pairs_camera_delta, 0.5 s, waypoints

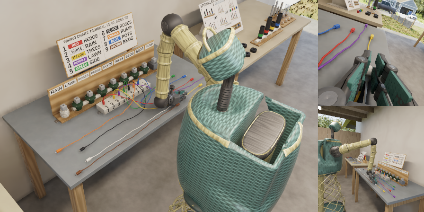R 158 -73 2122, 63 -20 75, 73 47 -50, 12. Base. Camera 1355, 5 -76 -65

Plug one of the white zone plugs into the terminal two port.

position x=-103 y=-68 z=-88 rotation rx=-18.9 ry=-21.8 rz=-0.2 grip=-11 | base forward=+0 left=+0 turn_left=+0.0
